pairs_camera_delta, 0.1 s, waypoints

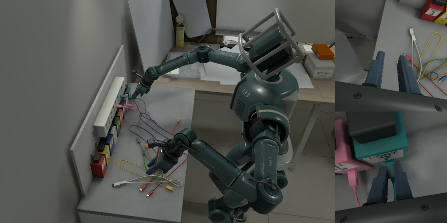R -197 -86 1826, -57 57 59, 14 -64 75, 12. L -63 209 1156, -58 57 58, 13 -65 75, 22. Base. Camera 1175, 2 -76 -65

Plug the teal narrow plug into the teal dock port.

R: position x=-13 y=-2 z=+2 rotation rx=+0.2 ry=-1.6 rz=+1.2 grip=-12 | L: position x=-3 y=+1 z=+1 rotation rx=+0.0 ry=+0.1 rz=-0.1 | base forward=+0 left=+0 turn_left=+0.0
